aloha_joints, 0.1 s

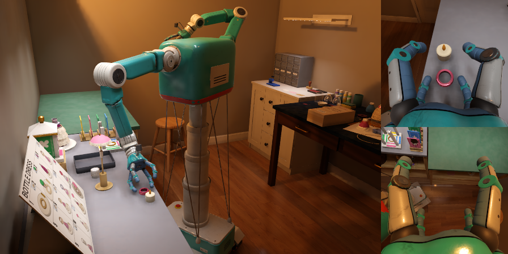R joints -2 124 37 143 -62 40 -34, 309 -188 465, 49 48 -73, 35 -87 -34, 126, tips 0 -73 123, 72 0 123, 0 72 123, -72 0 123. L joints -2 92 -90 110 53 -67 -26, -158 617 49, -77 39 -51, 0 79 61, 82, tips 0 48 123, 48 0 123, 0 -48 123, -48 0 123. Torso joints 543. Base. Camera -896 1397 664, 53 -78 -34, -83 -56 1
[-0.040, 1.599, -1.568, 1.915, 0.933, -1.169, -0.459, 0.65, 0.000, 0.048, 0.123, 0.048, 0.000, 0.123, 0.000, -0.048, 0.123, -0.048, 0.000, 0.123, -0.039, 2.162, 0.652, 2.504, -1.077, 0.695, -0.597, 1.00, 0.000, -0.073, 0.123, 0.072, 0.000, 0.123, 0.000, 0.072, 0.123, -0.072, 0.000, 0.123, 0.543, 0.000, 0.000, 0.000]

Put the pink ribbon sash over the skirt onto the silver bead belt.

[-0.049, 1.564, -1.562, 1.874, 0.928, -1.163, -0.462, 0.65, 0.000, 0.048, 0.123, 0.048, 0.000, 0.123, 0.000, -0.048, 0.123, -0.048, 0.000, 0.123, -0.039, 2.162, 0.651, 2.504, -1.078, 0.695, -0.597, 1.00, 0.000, -0.073, 0.123, 0.072, 0.000, 0.123, 0.000, 0.072, 0.123, -0.072, 0.000, 0.123, 0.543, 0.000, 0.000, 0.000]
